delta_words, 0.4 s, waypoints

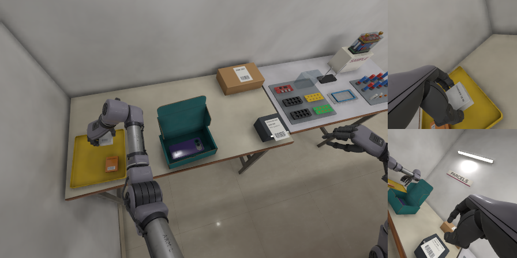R 524 560 278, -46 79 40, -59 -61 52, 10, tips 15 29 125, 22 64 126, 5 44 74, -11 40 66, -27 38 59. L -356 724 353, 0 100 0, 99 0 16, 47, tips 15 -13 124, 23 -75 125, 5 -75 125, -13 -75 121, -33 -70 109. Base. Camera 1634, 5 88 48, 100 -5 0

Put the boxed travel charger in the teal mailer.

R right 0 open 1t501500500i500501500m500500500r500500500l500500500 L right 84 up 13 near 78 tipaway 2 cw 21 tipleft 10 close 15t501486498i499508499m500504499r500502500l500500500 B500500500
